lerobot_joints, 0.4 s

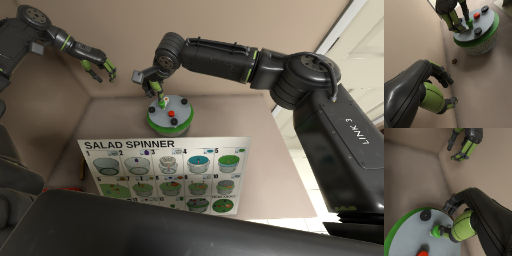R joints 93 -5 -91 74 79 -56 24, 470 210 179, -1 -1 -100, 51 86 -2, 31, tips 15 24 125, 24 70 125, 7 70 126, -10 40 66, -21 39 60. L joints 87 61 -77 56 118 -86 -73, 521 436 194, 0 0 -100, -37 93 0, 27, tips 15 -26 125, 23 -68 125, 6 -68 126, -10 -41 66, -21 -39 59. Torso joints 404. Base. Head 9 56. Camera 91 13 561, 55 8 -83, 15 -99 0
{"right_j1.pos": 92.8, "right_j2.pos": -5.2, "right_j3.pos": -90.9, "right_j4.pos": 73.6, "right_j5.pos": 79.3, "right_j6.pos": -55.9, "right_j7.pos": 24.1, "right_grip.pos": 32, "right_thumb_x.pos": 14.8, "right_thumb_y.pos": 24.1, "right_thumb_z.pos": 124.8, "right_index_x.pos": 24.2, "right_index_y.pos": 70.0, "right_index_z.pos": 125.4, "right_middle_x.pos": 6.6, "right_middle_y.pos": 70.0, "right_middle_z.pos": 125.5, "right_ring_x.pos": -9.8, "right_ring_y.pos": 39.8, "right_ring_z.pos": 65.8, "right_little_x.pos": -21.0, "right_little_y.pos": 38.8, "right_little_z.pos": 59.7, "left_j1.pos": 86.8, "left_j2.pos": 61.4, "left_j3.pos": -77.5, "left_j4.pos": 56.5, "left_j5.pos": 118.5, "left_j6.pos": -86.5, "left_j7.pos": -72.8, "left_grip.pos": 29, "left_thumb_x.pos": 14.6, "left_thumb_y.pos": -25.5, "left_thumb_z.pos": 124.6, "left_index_x.pos": 23.5, "left_index_y.pos": -68.1, "left_index_z.pos": 125.5, "left_middle_x.pos": 6.3, "left_middle_y.pos": -68.0, "left_middle_z.pos": 125.7, "left_ring_x.pos": -9.9, "left_ring_y.pos": -40.6, "left_ring_z.pos": 65.7, "left_little_x.pos": -21.1, "left_little_y.pos": -39.2, "left_little_z.pos": 59.4, "t1.pos": 404.0, "forward.pos": 0.0, "left.pos": 0.0, "turn_left.pos": 0.0, "pan.pos": 8.6, "tilt.pos": 56.0}

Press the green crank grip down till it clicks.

{"right_j1.pos": 93.3, "right_j2.pos": -4.3, "right_j3.pos": -90.4, "right_j4.pos": 75.3, "right_j5.pos": 78.6, "right_j6.pos": -55.9, "right_j7.pos": 25.1, "right_grip.pos": 33, "right_thumb_x.pos": 15.4, "right_thumb_y.pos": 23.3, "right_thumb_z.pos": 124.4, "right_index_x.pos": 24.2, "right_index_y.pos": 70.1, "right_index_z.pos": 125.3, "right_middle_x.pos": 6.6, "right_middle_y.pos": 70.0, "right_middle_z.pos": 125.5, "right_ring_x.pos": -9.9, "right_ring_y.pos": 39.8, "right_ring_z.pos": 65.8, "right_little_x.pos": -21.6, "right_little_y.pos": 38.7, "right_little_z.pos": 59.6, "left_j1.pos": 86.9, "left_j2.pos": 61.8, "left_j3.pos": -77.4, "left_j4.pos": 57.4, "left_j5.pos": 118.4, "left_j6.pos": -86.3, "left_j7.pos": -72.3, "left_grip.pos": 28, "left_thumb_x.pos": 14.7, "left_thumb_y.pos": -25.6, "left_thumb_z.pos": 124.6, "left_index_x.pos": 23.8, "left_index_y.pos": -68.3, "left_index_z.pos": 125.4, "left_middle_x.pos": 6.4, "left_middle_y.pos": -68.6, "left_middle_z.pos": 125.9, "left_ring_x.pos": -9.9, "left_ring_y.pos": -40.6, "left_ring_z.pos": 65.4, "left_little_x.pos": -21.5, "left_little_y.pos": -39.2, "left_little_z.pos": 59.4, "t1.pos": 404.0, "forward.pos": 0.1, "left.pos": 0.1, "turn_left.pos": 0.0, "pan.pos": 8.6, "tilt.pos": 56.0}
